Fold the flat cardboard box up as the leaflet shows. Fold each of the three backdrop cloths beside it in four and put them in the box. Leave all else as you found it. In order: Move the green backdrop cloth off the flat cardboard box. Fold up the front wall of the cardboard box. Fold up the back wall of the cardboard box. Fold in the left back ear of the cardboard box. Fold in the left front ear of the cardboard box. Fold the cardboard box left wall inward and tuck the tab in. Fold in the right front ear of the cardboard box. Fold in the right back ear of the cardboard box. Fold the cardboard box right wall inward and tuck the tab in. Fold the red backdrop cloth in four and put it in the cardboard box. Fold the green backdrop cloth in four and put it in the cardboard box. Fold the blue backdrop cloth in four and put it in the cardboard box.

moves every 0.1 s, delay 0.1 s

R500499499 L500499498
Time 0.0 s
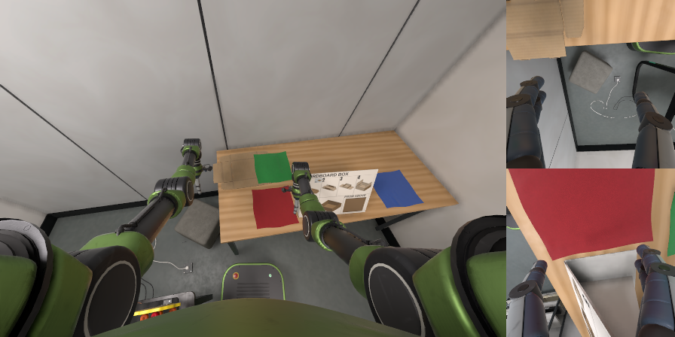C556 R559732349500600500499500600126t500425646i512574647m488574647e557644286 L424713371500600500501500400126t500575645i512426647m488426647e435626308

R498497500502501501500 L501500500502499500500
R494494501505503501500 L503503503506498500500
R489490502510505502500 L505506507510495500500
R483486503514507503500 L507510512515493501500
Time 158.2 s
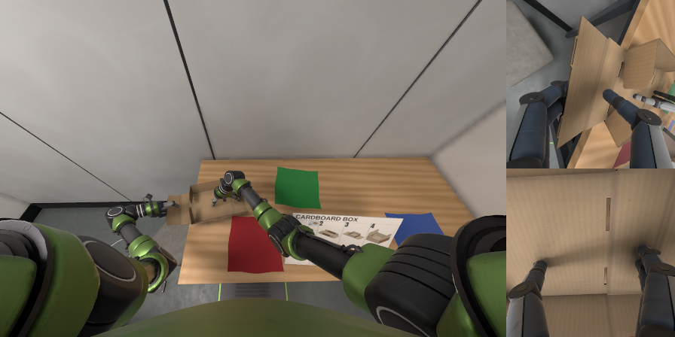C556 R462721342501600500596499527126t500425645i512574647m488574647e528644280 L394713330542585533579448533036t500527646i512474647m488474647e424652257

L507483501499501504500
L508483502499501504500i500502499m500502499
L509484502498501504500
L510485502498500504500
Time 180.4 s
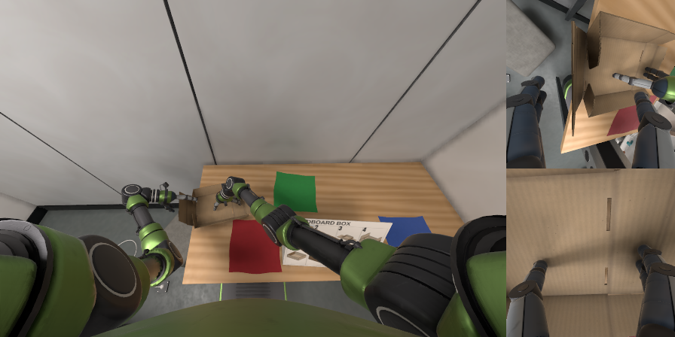C556 R461736343500600500596500527126t500425646i512575646m488575646e522638287 L408709334539592509589460520126t500575646i512426647m488426647e427652262

R505512495i500495502
Rt500504501
R504511495t500504501
hold
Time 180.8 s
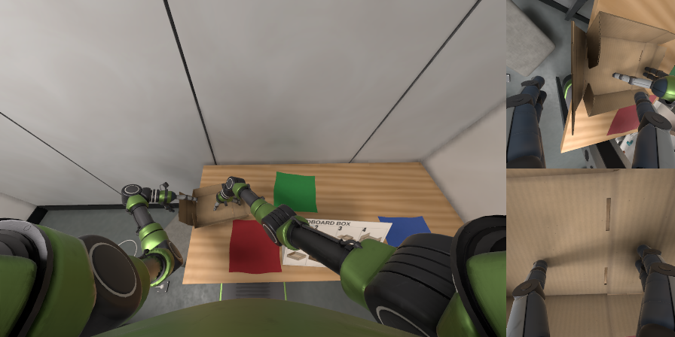C556 R462736343500600500596500527126t500425646i512574646m488574646e523638287 L408709334539592509589460520126t500575646i512426647m488426647e427652262

L499500499501498500500
L495502496503495499500
Ri500495502m500492503 L490504493505491499500
L483506489508487498500
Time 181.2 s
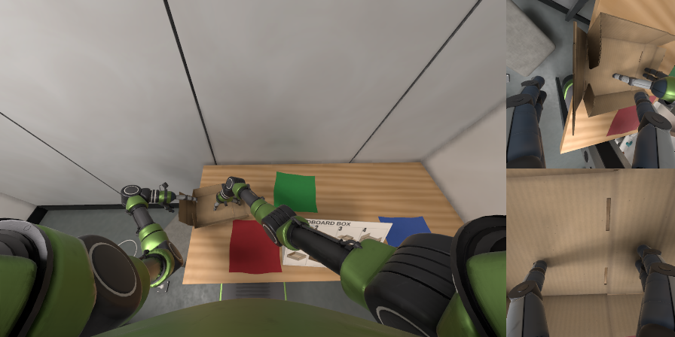C556 R462736342500600500596500527126t500425645i512574646m488574646e523638287 L407709333539591512589459522126t500575646i512426647m488426647e427652260

L477508487509485499500
L475509486509486499500
L473508488507489500500
L472507489504493500500
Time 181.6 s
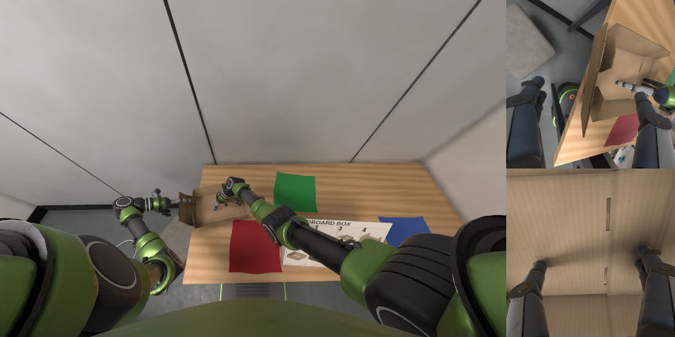C556 R462736343500600500596500527126t500425645i512574647m488574646e523638287 L401711330538589525584456530126t500575646i512426647m488426647e429653256

L471506491
L470506492
L471507493
R504512495 L473510494
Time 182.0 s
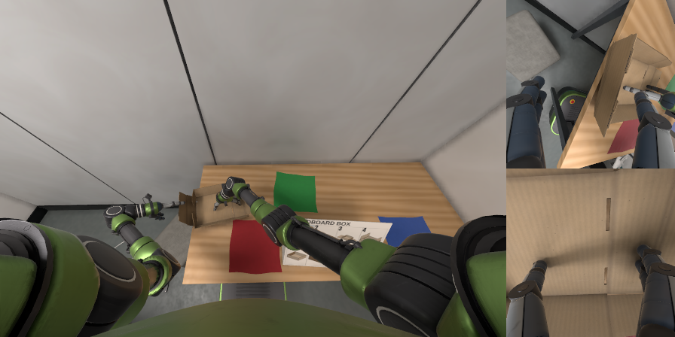C556 R462736343500600500596500527126t500425645i512574647m488574647e523638287 L390714327537588530582454534126t500575646i512426647m488426647e423652256

L477515496499501500500
L485521499499503498500
L493523502499505497500
L499522504499507496500
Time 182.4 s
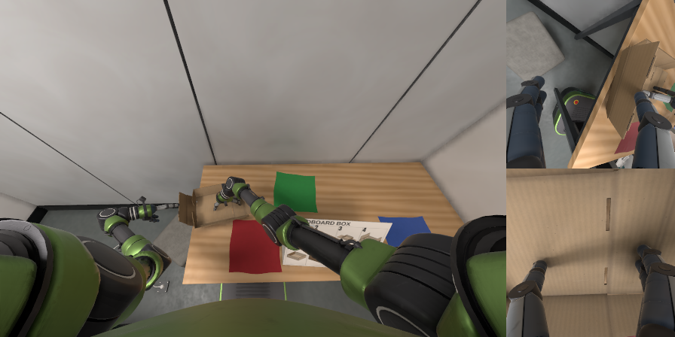C556 R462736343500600500596499527126t500425645i512574647m488574646e523638287 L383718326539587529582453532126t500577645i512426647m488426647e414649261

L504517505499507497500
Lt500496502
L504506502499503500500t500495502
Lt500494503
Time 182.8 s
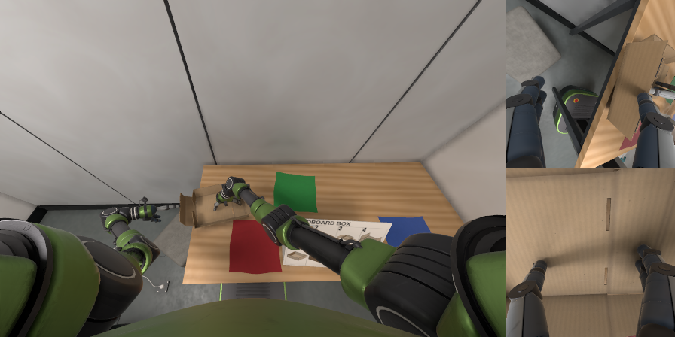C556 R462736343500600500596500527126t500425645i512574646m488574646e523638287 L383723327545585527582449527126t500579644i512426647m488426647e409645265

Lt500493503
Rt500503502 Lt500492503
Lt500492503
hold
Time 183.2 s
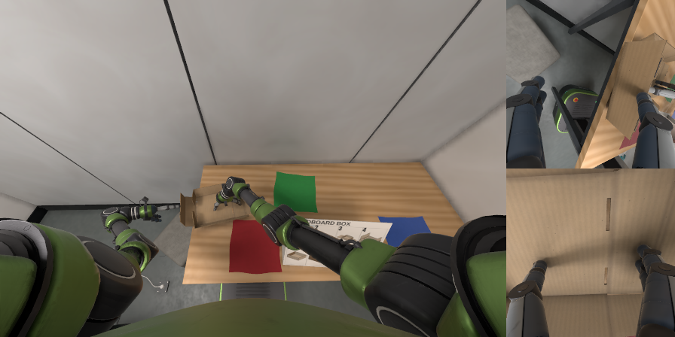C556 R462736343500600500596500527126t500425646i512574647m488574647e523638287 L383723327545585526582449527126t500576645i512426647m488426647e408645266

Lt500494502
R504511495t500504501m500492503
L503502501
L505501501
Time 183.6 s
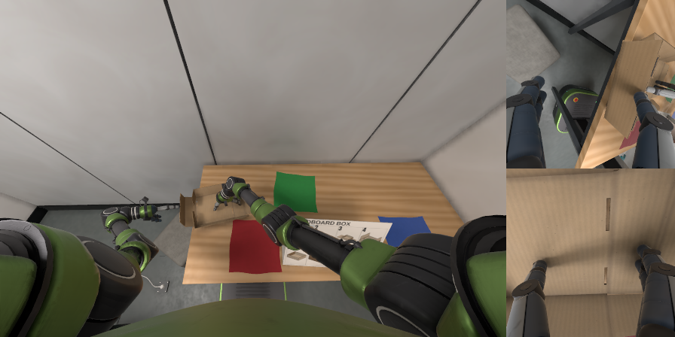C556 R462736343500600500596500527126t500425646i512574647m488574647e523638287 L383723327545585526582449527126t500574646i512426647m488426647e408645266

L507499501
L509499502499501502500
L510498502t500497502
L510498502
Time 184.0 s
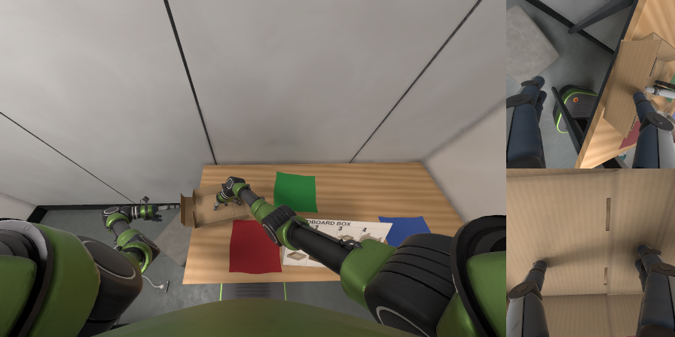C556 R462736343501600500596499527126t500425645i512574647m488574647e523638287 L385722327545586526582449526126t500573646i512426647m488426647e410646265

L509499501500501502500t500497502
Ri500495502 L509499501t500497501
L509499501t500497501
L510499501499500502500
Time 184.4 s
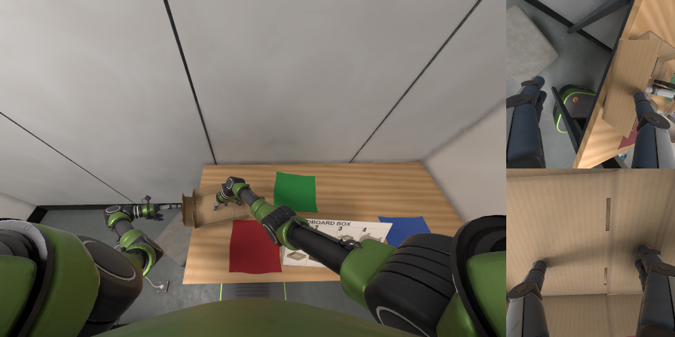C556 R462736343501600500596499527126t500425645i512574647m488574647e523638287 L387722327545586526582449526126t500575646i512426647m488426647e412647264

R504511495 L510499501t500497501
L510499501
L510499502
Rm500493503 L509499502500501502500
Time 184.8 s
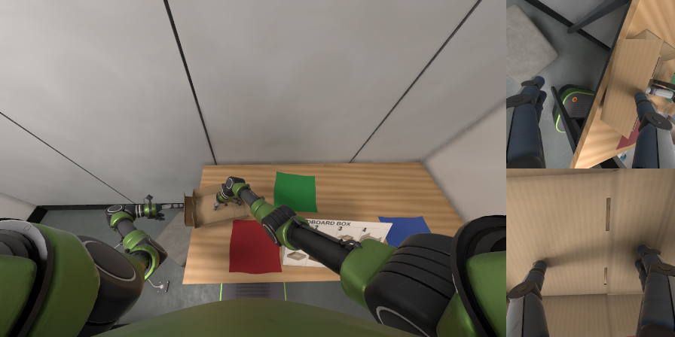C556 R462736343501600500596499527126t500425645i512574647m488574647e523638287 L389721328544586525583450527126t500575645i512426647m488426647e416649263

L509500502
L509500501
Ri500496502 L509500501
L510500501
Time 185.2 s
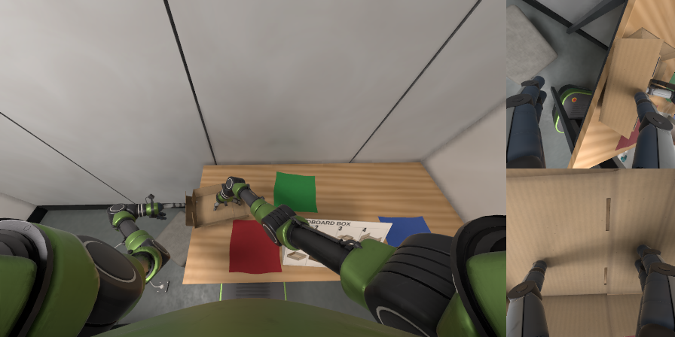C556 R462736343501600500596499527126t500425645i512574647m488574647e523638287 L391720329543586526583451526126t500576645i512426647m488426647e417649262

L510500502
L510500502
L509500502
L509500501t500496502
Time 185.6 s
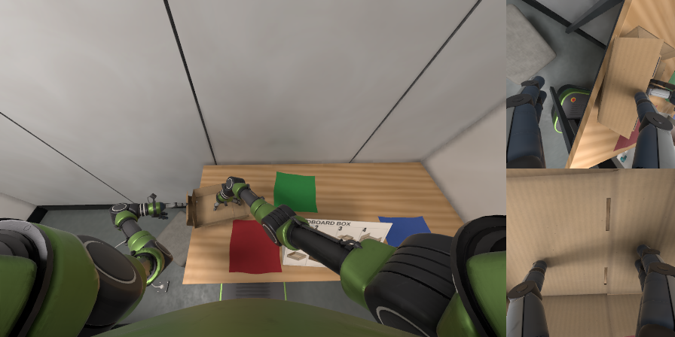C556 R462736343501600500596499527126t500425645i512574647m488574647e523638287 L394720329543586525583451526126t500575645i512426647m488426647e419650261

Rt500505502 L509500501
Rm500493502 L509500501
L510499502
L510499502
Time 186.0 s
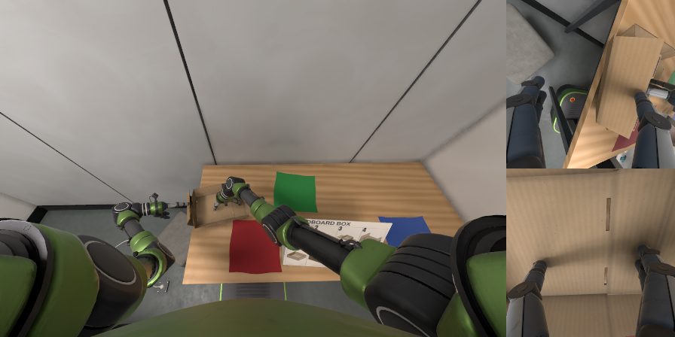C556 R462736343501600500596499527126t500425645i512574647m488574647e523638287 L396720330543587525583451526126t500575646i512426647m488426647e421651260

L510500502
L509501501t500496501
Ri500496501 L509501501
L509501501
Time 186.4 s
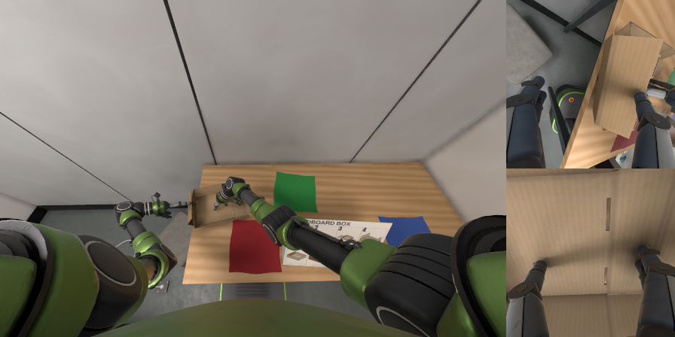C556 R462736343501600500596499527126t500425645i512574647m488574647e523638287 L399719330543587525583451526126t500575646i512426647m488426647e423652260

L509501501
L509501502
Rt500504503 L509501502
L510502502
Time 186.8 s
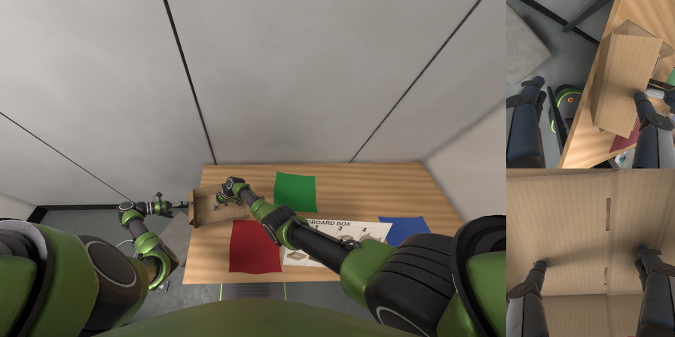C556 R462736343501600500596499527126t500425645i512574646m488574647e523638287 L401719331543587525583451526126t500574646i512426647m488426647e425652259

L509502501t500498501
Rt500505502 L509502501
Rm500494502 L509502501
Rt500505501 L509503501
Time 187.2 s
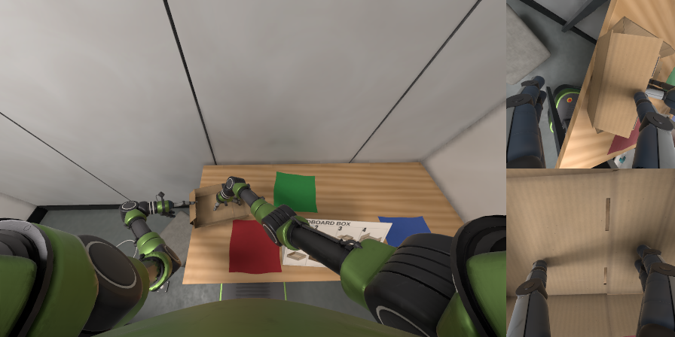C556 R462736343500600500596500527126t500425646i512574646m488573647e523638287 L404720331543587525583451526126t500575645i512426647m488426647e426653258

L509503501
Rt500505501 L509503501
Rm500494503 L509504502499501501500
Ri500496502 L508504503498503501500
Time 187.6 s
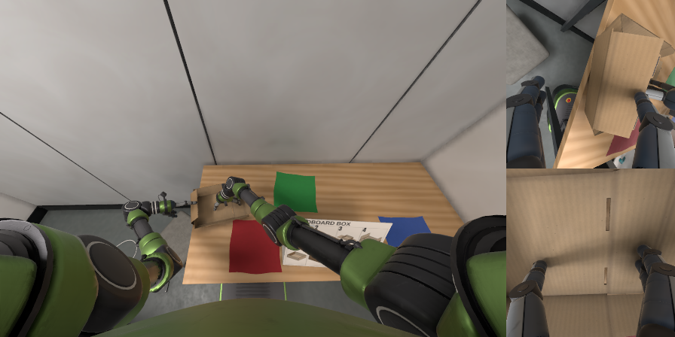C556 R462736343500600500596500527126t500425645i512574646m488574646e523638287 L406720332543587525583451526126t500575645i512426647m488426647e427653258

L507505503497504501500
L506505504496505501500
R504512495 L506506504496506501500t500496502
L505506504496506501500
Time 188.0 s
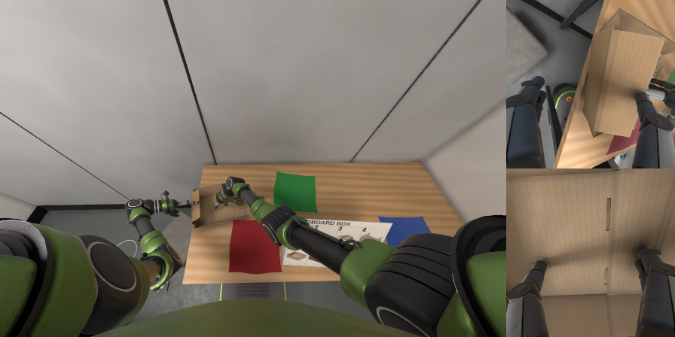C556 R462736343501600500596499527126t500425645i512574647m488574647e522638287 L408722333544587521584452524126t500576645i512426647m488426647e426652260

L505506504496506501500
Rt500504502 L505507503496504501500
L504507502
Rm500493502 L503507501
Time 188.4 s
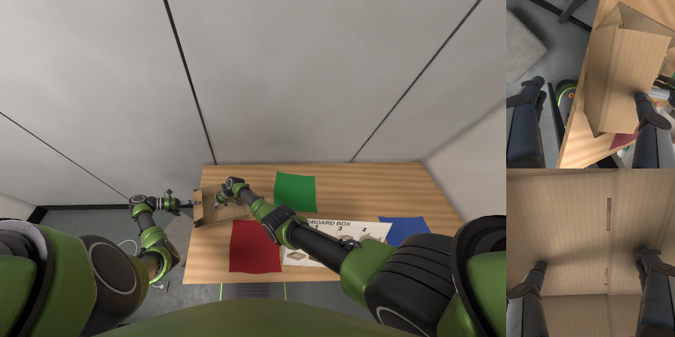C556 R461736343501600500596499527126t500425645i512574647m488574647e522638287 L409724334545588515586453521126t500575646i512426647m488426647e424651264

L502504500
Rt500504502
hold
Lt500495502
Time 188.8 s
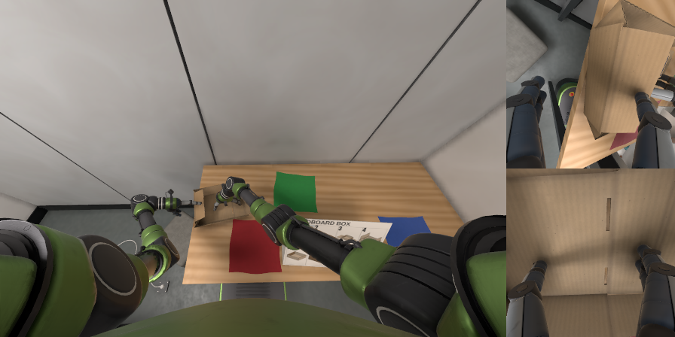C556 R461736343500600500596500527126t500425646i512574647m488574646e522638287 L410725334545588514586453521126t500576645i512426647m488426647e424651264

hold
Ri500495502
L499501500499501501500
L498501500498501502500
Rm500493503 L496501500497501503500
L495501501497501505500
L494502501497502507500
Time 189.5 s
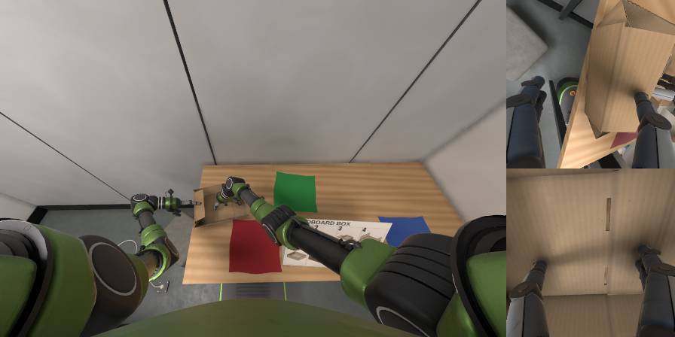C556 R461736343500600500596500527126t500425646i512574647m488574646e522638287 L409725334544589512587455521126t500575646i512426647m488426647e423650265

L495503500497502509500
L497505500497501510500
L499507500497500511500
L500507500497500510500t500493502
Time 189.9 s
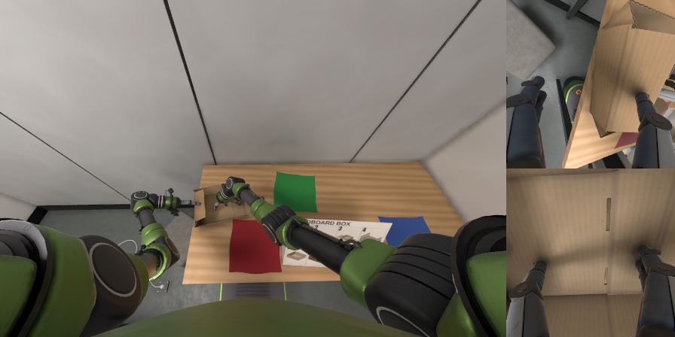C556 R461736343500600500596500527126t500425646i512574647m488574647e522638287 L407725334537593509590462520126t500578644i512426647m488426647e425651265

L501507500498500509500t500491503
Lt500489504
Lt500488505
Lt500486506
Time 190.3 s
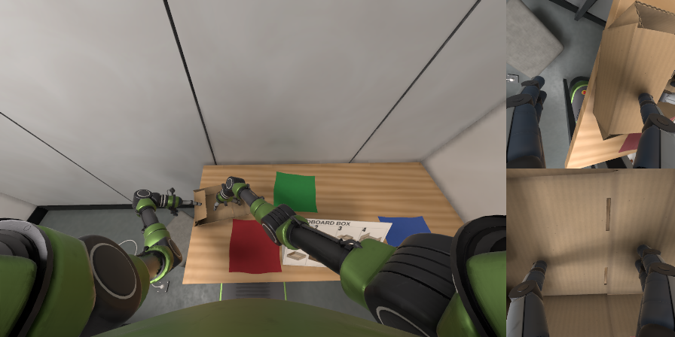C556 R461736343500600500596499527126t500425646i512574647m488574647e522638288 L407726334531595508593468521126t500580643i512426647m488426647e426651264

hold
Rm500493502 Lt500484506
hold
L501505500498500507500t500483507
L500503500497500513500t500483507
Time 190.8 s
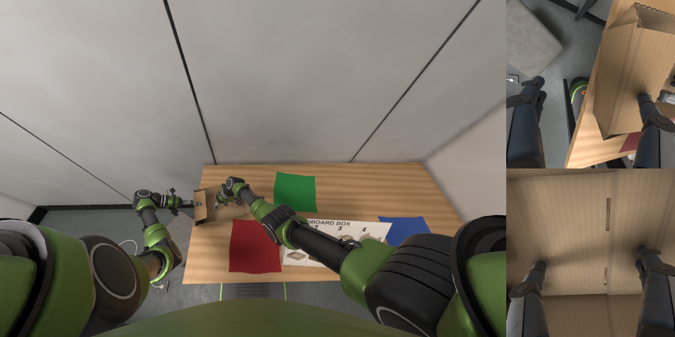C556 R461736343500600500596499527126t500425645i512574647m488574646e522638288 L407726334531595508593468521126t500578644i512426647m488426647e426651264

L500502500496500518500
L500504500495499520500t500483506
L501506500495499518500t500482507
L500502501500500499500t500481507
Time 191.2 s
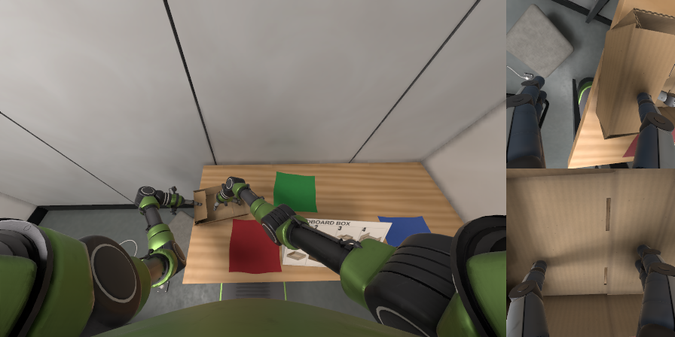C556 R461736343500600501596500527126t500425645i512574647m488574646e522638288 L406724335517598505596483521126t500579644i512426647m488426647e430653262

L500504501t500479507
Rm500493503
Lt500484505
hold
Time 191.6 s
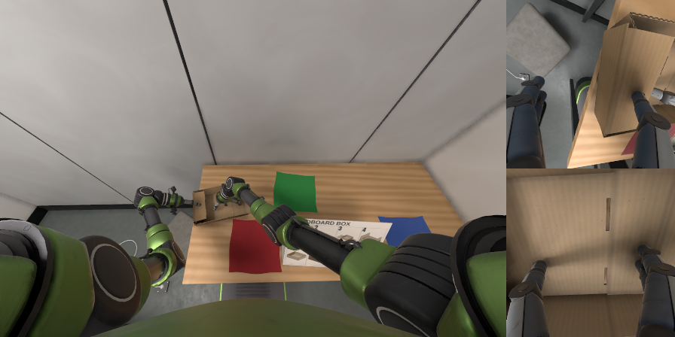C556 R461736343500600500596499527126t500425645i512574647m488574647e522638287 L407724334523597506595476520126t500570647i512426647m488426647e429652262

Rt500505502 Lt500489504
Lt500492503
Lt500494502
Lt500496501
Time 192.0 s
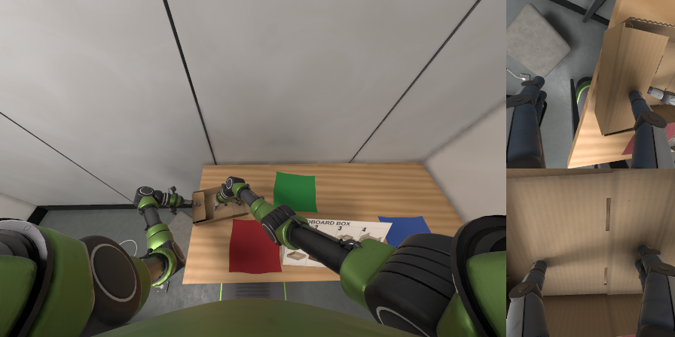C556 R461736343500600500596499527126t500425646i512574647m488574647e522638288 L407724334523597506595477520125t500568649i512426647m488426647e429652262

Lt500497501
L500503500500499499500t500498500
L499502500500498496500t500499500
L497500499501498493500t500499500
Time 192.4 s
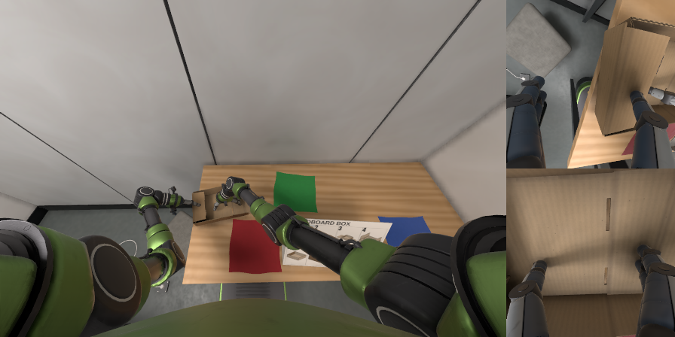C556 R461736343500600500596500527126t500425646i512574647m488574647e522638287 L407724334524597506595475521126t500570648i512426647m488426647e428652262

L494497498502498491500t500501500
L492494497502498490500t500501500
L490493497502498491500t500501500
L489493497502498493500t500501500
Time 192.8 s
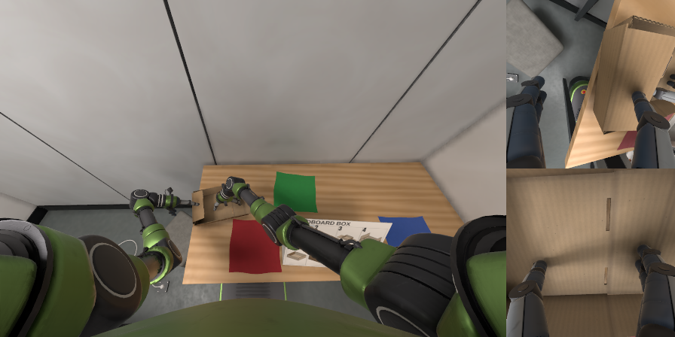C556 R461736343500600500596500527126t500425646i512574647m488574647e522638287 L405723333535593509591464522126t500572647i512426647m488426647e425651264

L488494497502498494500t500501499
L489496496502498496500t500501499
L491497497502498497500t500501499
Lt500502499
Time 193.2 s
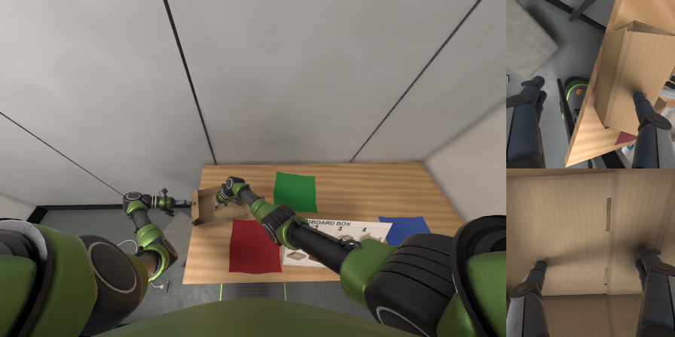C556 R462736343500600500596500527126t500425646i512574647m488574647e523638287 L401721332540591512588459523126t500573646i512426647m488426647e422650264

hold
Ri500495501
L500500500
Lt500501500
Ri500495502
Lt500501500
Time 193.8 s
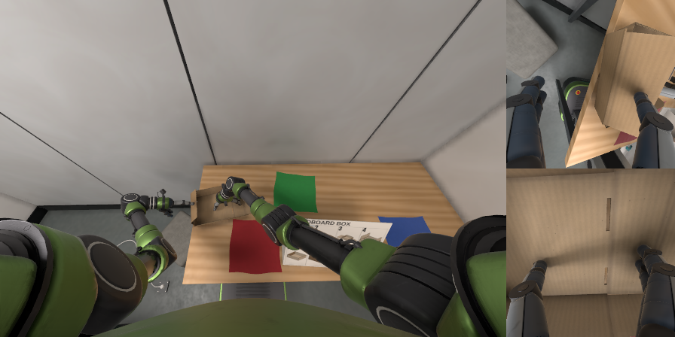C556 R462736343500600500596500527126t500425646i512574646m488574647e522638287 L401721332540591513588458523126t500576645i512426647m488426647e422650264

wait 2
Rt500504501
L502499501500500499500
L503498501500500498500
Rt500504502 L505497501501501497500
L506497501501501497500
Ri500495503 L507499502500501497500
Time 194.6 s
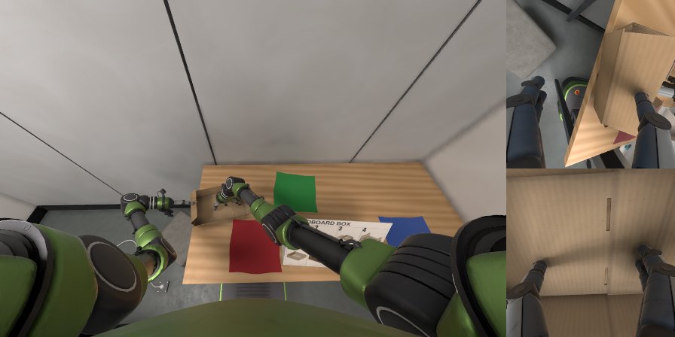C556 R462736343501600500596499527126t500425645i512574646m488574647e522638287 L402720332542590513587456523126t500576645i512426647m488426647e421650264

L507501502
Rt500504502 L507504502499501498500t500499500
L506505502
L506505503499502499500
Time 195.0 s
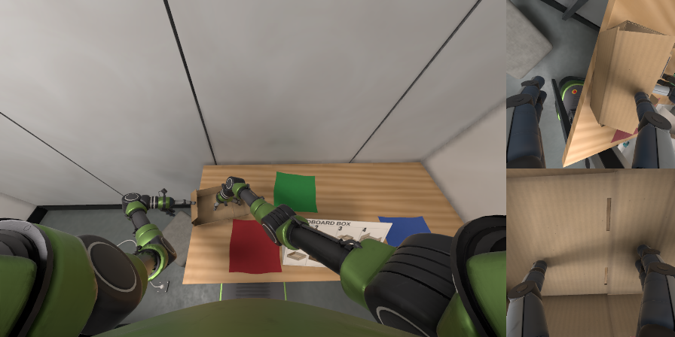C556 R462736343501600500596499527126t500425645i512574647m488574647e522638287 L403720332544589512586454522126t500576645i512426647m488426647e421650265

L506505503
L506506502
L505506502
R504511495 L505507502500501501500
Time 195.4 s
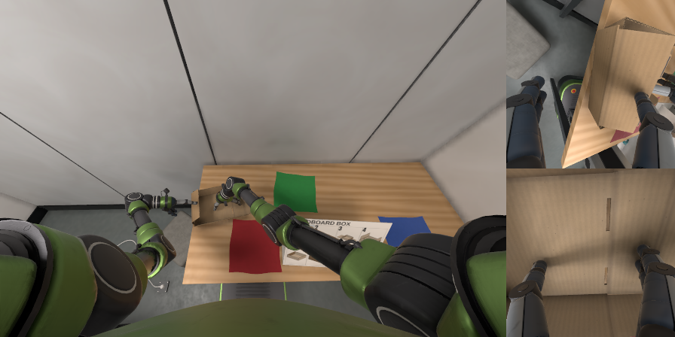C556 R462736343501600500596499527126t500425646i512574647m488574647e522638287 L405722333546588511586453521126t500576645i512426647m488426647e421649266

Ri500494501 L505507502t500499500
L505507502500501502500
L505507501499500503500
R504511495i500495502 L504507501499500504500
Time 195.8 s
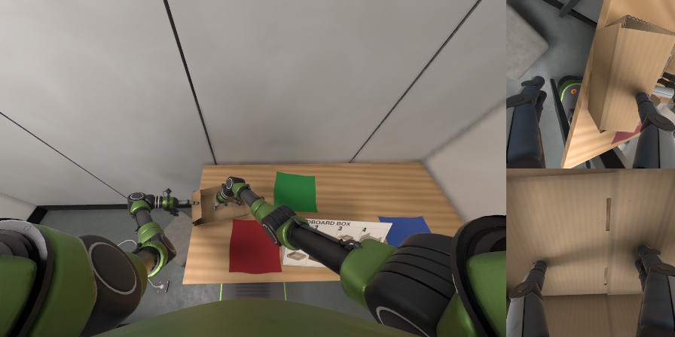C556 R462736343501600500596499527126t500425645i512574646m488574647e523638287 L407724334545589510586454520126t500577644i512426647m488426647e421649267

L504507501499500504500t500497502
L503507501499500504500t500496502
Rm500493502 L503508501499500505500
L503508501499500505500t500494503
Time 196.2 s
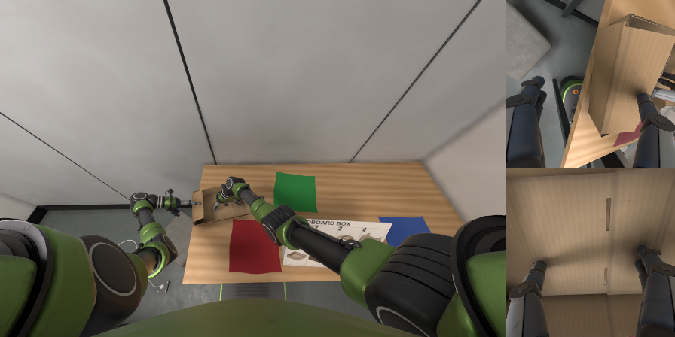C556 R462736343501600500596499527126t500425645i512574646m488574647e522638287 L408726334542590509588457520126t500578644i512426647m488426647e422650266

L503509500499500505500t500494503
L503509500499500505500t500493503
L502508500499500505500
L501507500499500504500t500493503
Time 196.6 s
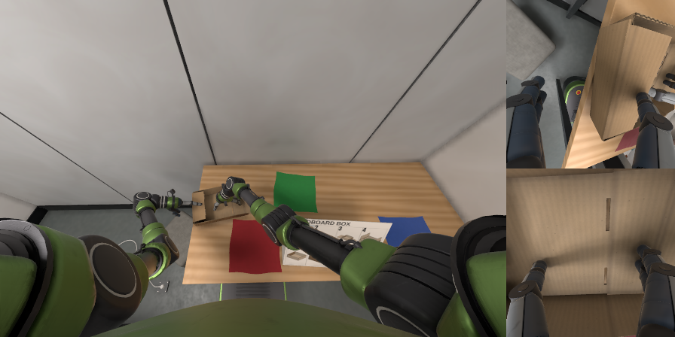C556 R462736343501600500596499527126t500425645i512574647m488574646e522638287 L408728334538592509590461520126t500577645i512426647m488426647e423650266

L501505500499500503500t500493503
hold
Ri500496502 Lt500493503
hold
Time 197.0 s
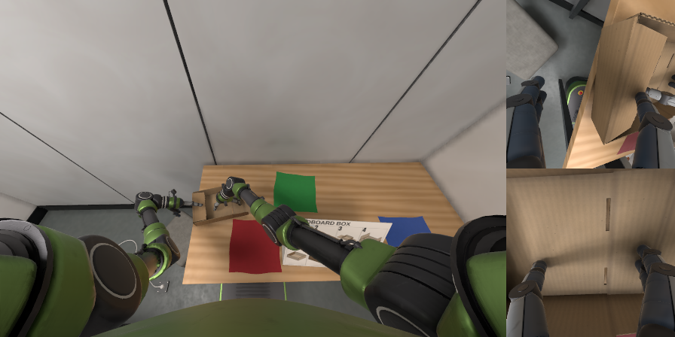C556 R461736343501600500596499527126t500425645i512574647m488574646e522638287 L409729334536593508591463521126t500576645i512426647m488426647e424650266

hold
L501502500t500497501i500508500m500508500
L503502500499500503500t500496501i500502500m500502500
Rt500505502 L505501501t500492503i500503501m500503501
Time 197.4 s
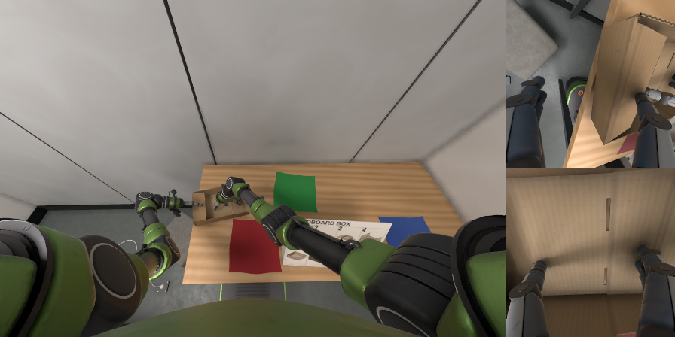C556 R461736343501600500596499527126t500425645i512574647m488574646e522638287 L409729334536593508591463521126t500576645i512431647m488431648e424651266

Rm500494503 L507501501499499504500t500492503
L507501501499499504500
L507501501499499504500
L508501501499500504500
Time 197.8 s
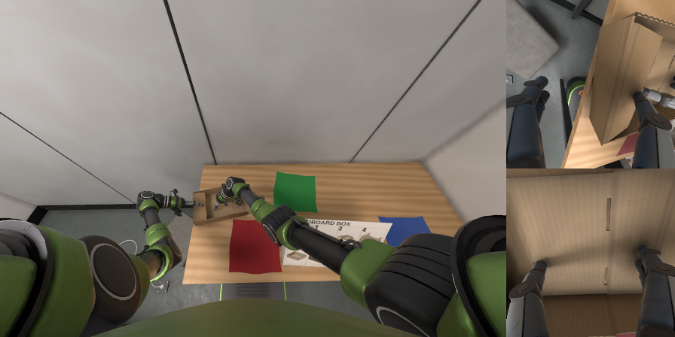C556 R462736343500600500596500527126t500425646i512574647m488574647e523638287 L410729335533594508592466522124t500572646i512431648m488431648e427651264

L508502501499500504500
Rt500504502 L507502501
L505502500
L503502500499500502500
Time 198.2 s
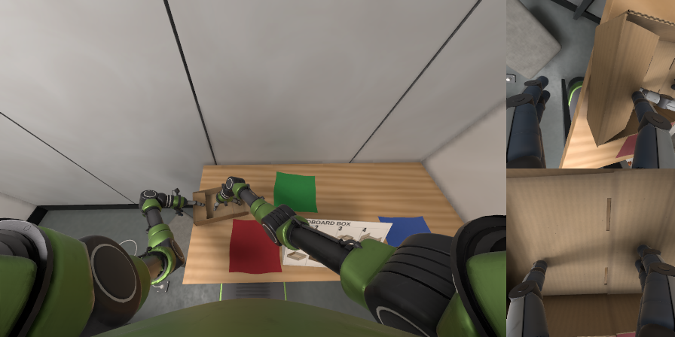C556 R462736343500600500596500527126t500425646i512574647m488574647e522638287 L412729335530595507592469522123t500571647i512431648m488431648e428652263

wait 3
Rm500493502
hold
hold
L502502500
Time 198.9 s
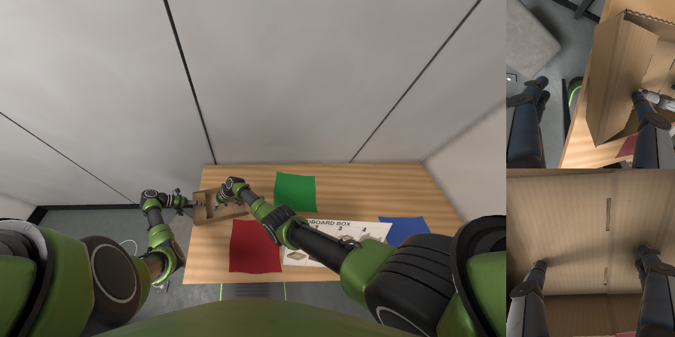C556 R462736343500600500596500527126t500425646i512574647m488574647e523638287 L412729335530595507593469522123t500571647i512431648m488431648e428652263

L503502500499500503500
Ri500496501m500494502 L505502500499500505500
Rt500504501 L506502500499500506500
L506502500498500506500
L505503500498500506500
